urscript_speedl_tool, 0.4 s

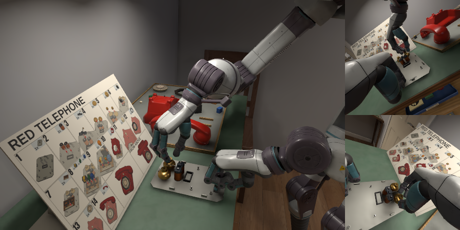R 1 443 629, -5 100 0, -87 -4 -49, 16, tips 19 38 152, 34 77 154, 9 72 152. L 132 479 519, -25 96 10, 91 27 -31, 0, tips 30 -54 100, 25 -63 155, 8 -54 93. Base. Camera 503, 0 44 90, 100 -1 0

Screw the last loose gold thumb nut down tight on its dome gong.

speedl(in_tool([-0.002, -0.001, 0.000, 0.00, 0.08, -1.70]), a=5) # right
rq_move(215) # right
set_thumb([0.002, -0.001, 0.002]) # right
set_index([0.000, 0.000, 0.000]) # right
set_middle([0.000, 0.003, 0.003]) # right
speedl(in_tool([0.000, 0.000, 0.000, 0.00, 0.00, 0.00]), a=5) # left
rq_move(255) # left
set_thumb([0.000, 0.000, 0.000]) # left
set_index([0.000, 0.000, 0.000]) # left
set_middle([0.000, 0.000, 0.000]) # left
set_base([0.000, 0.000, 0.000])
